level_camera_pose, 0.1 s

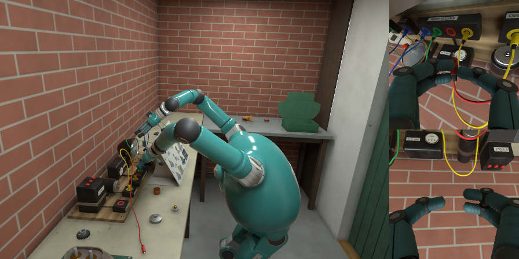R -275 424 1210, -74 67 -2, 4 1 -100, 26, tips 0 -22 130, 12 21 131, -12 21 131. L -259 585 1212, -53 66 53, -42 34 -84, 4, tips 0 13 130, 12 -7 130, -12 -10 131. Base. Camera 752, 1 31 95, 100 -4 0
R431606553426567498504501400026t500500500i500500500m500500500 L435646553447566553458534416004t500500500i500500500m500500500 B500500500

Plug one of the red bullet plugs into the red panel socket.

R431606553426567498504502400025m500501500 L431648560446564555445523420001t500497498m500503498
